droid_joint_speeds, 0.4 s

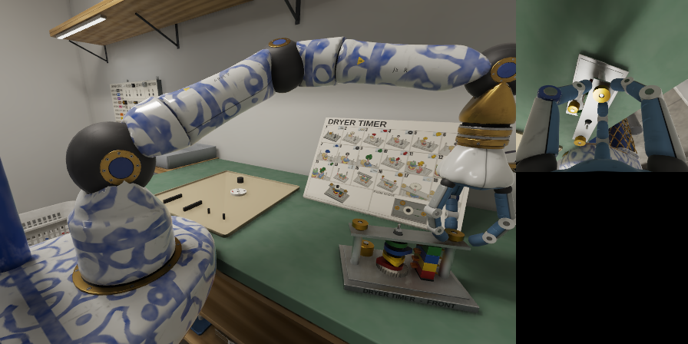R joints 16 62 -73 77 59 82 82, 390 -441 107, 0 0 -100, -98 -20 0, 35, tips 0 -25 146, 22 10 146, -22 14 146. Torso joints 527. Base. Camera -96 -367 320, 79 55 -29, 57 -82 0

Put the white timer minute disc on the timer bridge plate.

[-0.01, -0.03, -0.02, 0.00, -0.02, 0.02, 0.01, 0.75, 0.000, 0.000, 0.000, 0.000, 0.004, 0.002, 0.000, 0.000, 0.000, 0.000, 0.000, 0.000, 0.000]
